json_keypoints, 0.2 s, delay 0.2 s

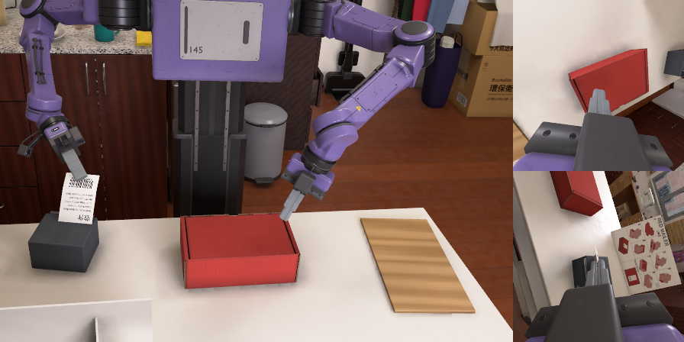R 341 -327 153, 75 46 -47, 57 -9 82, 0. L 528 120 173, 2 -38 -93, -42 -84 34, 0. Base. Camera 1526 -122 873, -85 14 -51, 13 99 7
{"right": {"points": [250.2, -382.7, 209.5, 334.8, -326.2, 145.1, 346.3, -328.1, 161.8]}, "left": {"points": [526.4, 165.0, 284.0, 524.2, 111.2, 176.3, 532.6, 128.0, 169.6]}, "base": [0.0, 0.0, 0.000]}

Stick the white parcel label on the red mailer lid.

{"right": {"points": [313.3, -304.5, 224.3, 394.8, -243.2, 160.3, 406.2, -244.6, 176.6]}, "left": {"points": [529.4, 164.1, 282.3, 526.9, 110.4, 174.5, 535.3, 127.3, 167.8]}, "base": [0.2, 0.0, 0.000]}
